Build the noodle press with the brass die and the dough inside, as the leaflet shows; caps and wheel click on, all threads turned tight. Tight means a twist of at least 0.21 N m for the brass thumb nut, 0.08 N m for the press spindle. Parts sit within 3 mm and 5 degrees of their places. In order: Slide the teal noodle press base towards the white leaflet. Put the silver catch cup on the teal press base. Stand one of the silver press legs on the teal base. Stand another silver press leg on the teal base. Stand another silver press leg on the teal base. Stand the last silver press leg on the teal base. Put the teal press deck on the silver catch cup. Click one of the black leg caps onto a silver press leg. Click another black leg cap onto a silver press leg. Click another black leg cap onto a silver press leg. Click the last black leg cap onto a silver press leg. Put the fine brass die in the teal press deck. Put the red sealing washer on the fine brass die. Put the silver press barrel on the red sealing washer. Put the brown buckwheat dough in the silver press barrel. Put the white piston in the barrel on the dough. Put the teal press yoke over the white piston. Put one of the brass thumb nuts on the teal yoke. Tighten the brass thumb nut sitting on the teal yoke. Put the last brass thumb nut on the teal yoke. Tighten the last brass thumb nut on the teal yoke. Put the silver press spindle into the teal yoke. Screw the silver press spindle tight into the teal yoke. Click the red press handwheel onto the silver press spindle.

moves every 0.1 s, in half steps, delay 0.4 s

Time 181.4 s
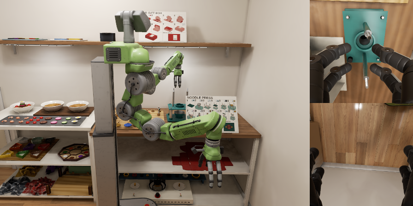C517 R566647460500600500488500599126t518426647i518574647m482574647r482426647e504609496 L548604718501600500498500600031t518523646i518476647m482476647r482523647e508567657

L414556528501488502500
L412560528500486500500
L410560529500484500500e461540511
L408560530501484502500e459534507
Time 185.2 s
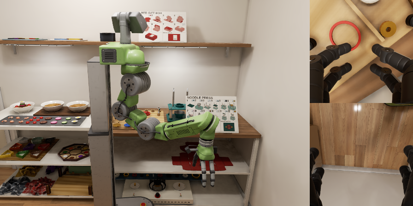C517 R557648463499600500488500599126t518426647i518574647m482574647r482426647e493609501 L439666757500600501430499571031t518523646i518476647m482476647r482523647e451590683

hold
hold
hold
hold
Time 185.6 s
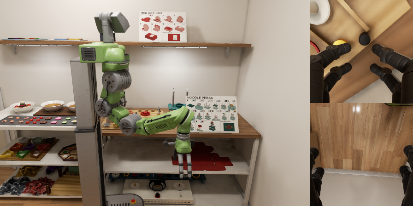C517 R534646473501600500489501599126t518426647i518574647m482574647r482426647e473609509 L418668767501600500430501571031t518523646i518476647m482476647r482523647e431590691

hold
hold
L497498499500500500500
hold
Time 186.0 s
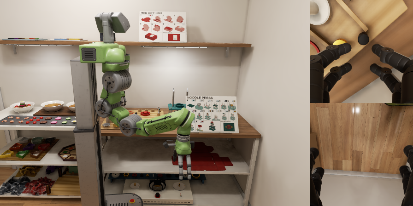C517 R537647471500600500489500599126t518426647i518574647m482574647r482426647e473609509 L420667766500600501430500571031t518523646i518476647m482476647r482523647e432590691

hold
hold
L497498497t500504500i500497499m500497499r500504500
Lt500509500i500491499m500491499r500510500
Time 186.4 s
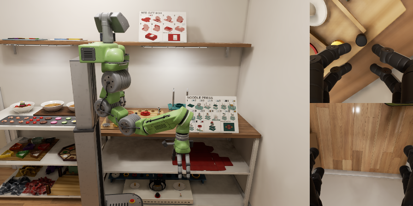C517 R535646472500600500488500599126t518426647i518574647m482574647r482426647e473609509 L418668766500600500430500571031t518523646i518476647m482476647r482523647e431590691

Lt500511501i500489500m500489500r500511500
Lr500509500
Lt500504500
Li500498500
